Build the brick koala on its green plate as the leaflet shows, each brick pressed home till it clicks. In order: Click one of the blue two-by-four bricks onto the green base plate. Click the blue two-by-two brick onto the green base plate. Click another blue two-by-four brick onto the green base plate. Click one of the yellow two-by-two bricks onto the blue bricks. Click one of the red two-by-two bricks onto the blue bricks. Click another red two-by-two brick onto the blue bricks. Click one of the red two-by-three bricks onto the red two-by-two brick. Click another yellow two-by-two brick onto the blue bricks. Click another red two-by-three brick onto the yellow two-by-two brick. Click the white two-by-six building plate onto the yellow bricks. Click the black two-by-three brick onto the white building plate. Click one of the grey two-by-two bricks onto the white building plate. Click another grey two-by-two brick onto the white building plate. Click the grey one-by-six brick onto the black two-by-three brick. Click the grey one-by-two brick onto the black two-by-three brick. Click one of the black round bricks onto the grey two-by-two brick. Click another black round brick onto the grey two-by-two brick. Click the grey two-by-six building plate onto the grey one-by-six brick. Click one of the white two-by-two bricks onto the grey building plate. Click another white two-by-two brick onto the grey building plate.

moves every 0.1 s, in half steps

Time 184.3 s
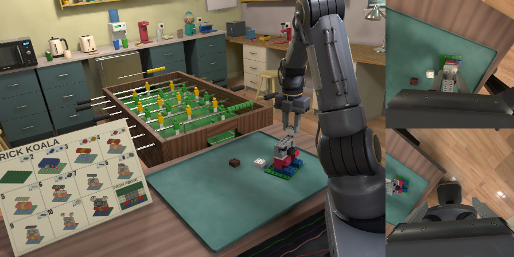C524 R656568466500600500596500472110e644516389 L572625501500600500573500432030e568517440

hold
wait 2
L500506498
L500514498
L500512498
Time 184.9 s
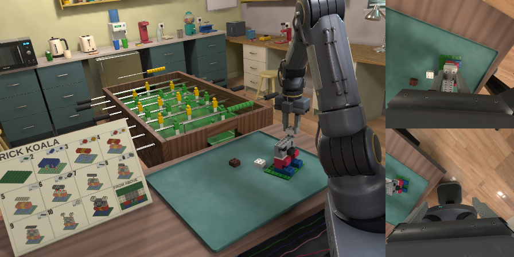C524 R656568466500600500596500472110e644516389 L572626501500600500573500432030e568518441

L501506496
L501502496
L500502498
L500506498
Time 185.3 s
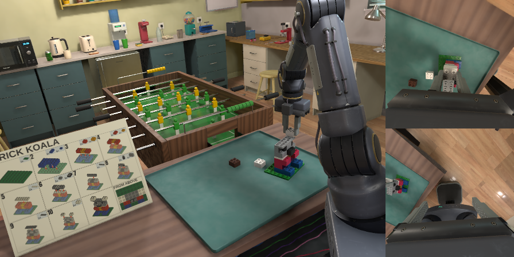C524 R656568466500600500596500472110e644516389 L572628501500600500573500432030e568518442

L500510498
L501512496
L501510496
hold
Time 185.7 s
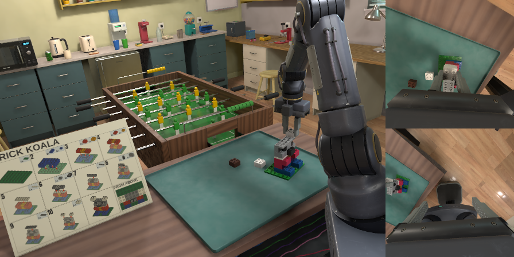C524 R656568466500600500596500472110e644516389 L572629501500600500573500432030e568518442

hold
L500504498500500500518
L498500498
L499498496
hold
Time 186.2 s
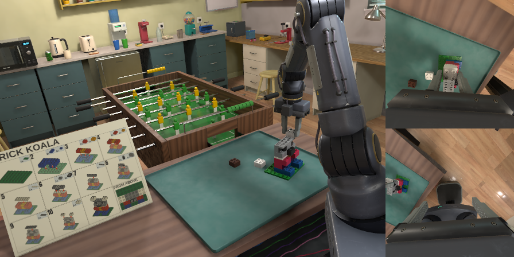C524 R656569467500600500596500472110e644516389 L572629501500600500573500432044e568519442

L500498498
L502498498
hold
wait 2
L500476498
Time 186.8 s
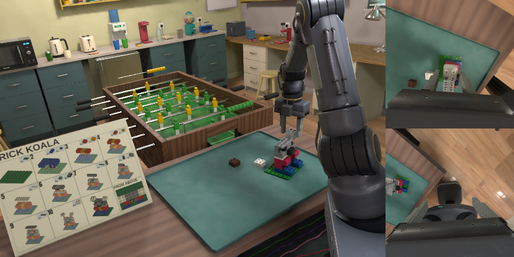C524 R656568466500600500596500472110e644516389 L572629501500600500573500432048e568518442

L497454497500498500500
L478452499500486500500
L461468500500472500500
L457484501500464500500
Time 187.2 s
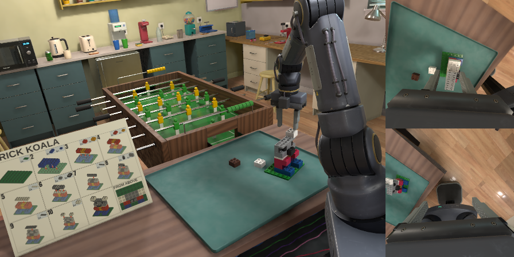C524 R656568466500600500596500472110e644516389 L568621502500600500579500439048e565517438

L461494502500462500500
L465500501500462500500
L466502499500462502500
L467504499500462502500
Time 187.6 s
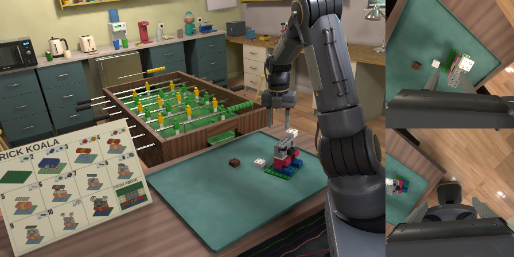C524 R656568466500600500596500472110e644516389 L560621502500600500593500463048e565517438

L467508501500462500500
L471512500500462500500
L471516500502460500500e513506517
L476520499502462500500
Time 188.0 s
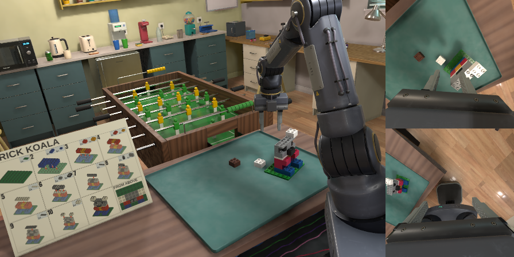C524 R656568466500600500596500472110e644516389 L554623503500600500599500487048e566518441

L478524497500462500500
L482526498500462500500
L482528498500462500500
L486530499500462500500
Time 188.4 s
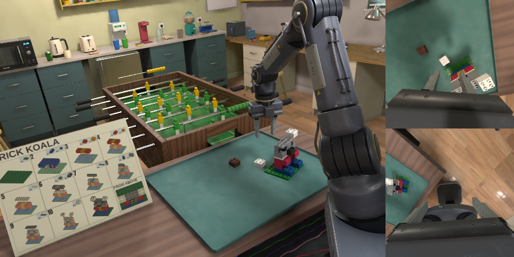C524 R656568466500600500596500472110e644516389 L549629503500600500598500518048e568520446

L488530499500462500500
L490530500502462502500
L490532498500462502500
L493532496500460500500
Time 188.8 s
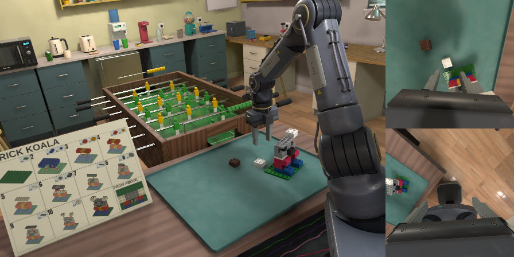C524 R656568466500600500596500472110e644516389 L546636503500600500590501545048e570523452

L492530498502462500500
L492532498502464500500
L492536498500466500500
L492536498500474500500
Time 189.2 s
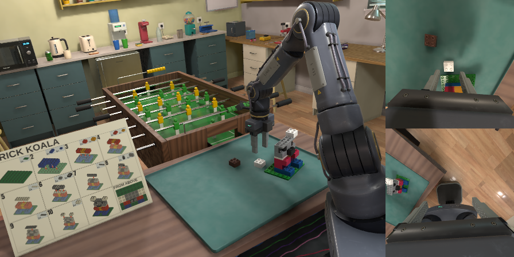C524 R656568466500600500596500472110e644516389 L544642503500600500576500565048e572527457

L492532498500484500500
L497520497
L498506498
hold
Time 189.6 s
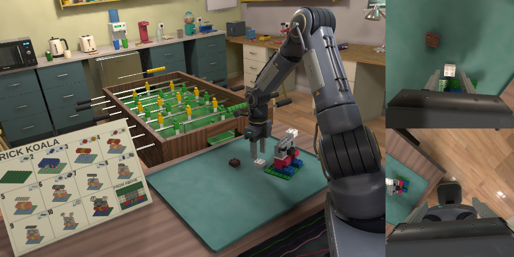C524 R656568467500600500596500472110e644516389 L543648503500600499569500572048e571530461

hold
L500514498
L500530498
L500536498500498500500
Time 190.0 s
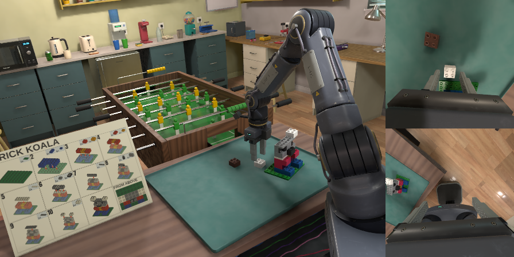C524 R656568466500600500596500472110e644516389 L543650503500600500570500572048e571532463

L500530498
L500518498
hold
hold
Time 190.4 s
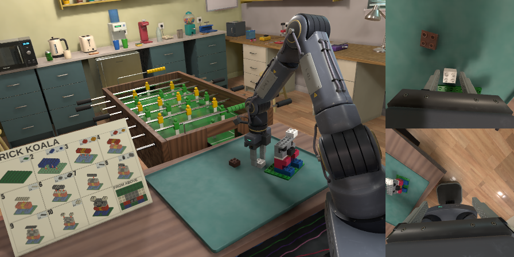C524 R656568467500600500596500472110e644516389 L542656503500600499569500572048e570534466

hold
L501498496500500500460
L501498496500500500460
L502498498500500500460
L502498498502500500460
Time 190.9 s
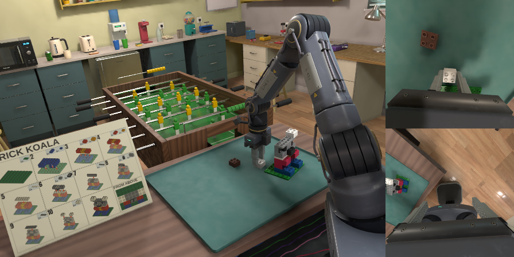C524 R656568466500600500596500472110e644516389 L543656503500600500569500572031e570534466

L500498498502500500469
hold
hold
hold
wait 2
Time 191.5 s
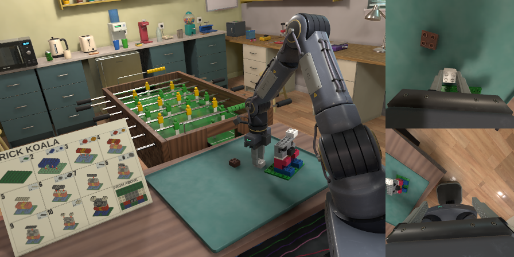C524 R656568466500600500596500472110e644516389 L542656503500600500569500572030e570534465

L502476498500502500500
L502454498500504500500
L500442498500516500500
L501444496500530500500
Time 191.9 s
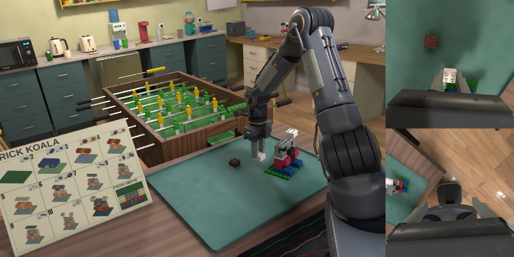C524 R656568466500600500596500472110e644516389 L543649503500600500573500569030e570530461

L500454498500536500500
L502460498500538500500
L503464497500538500500
L503464495500538500500
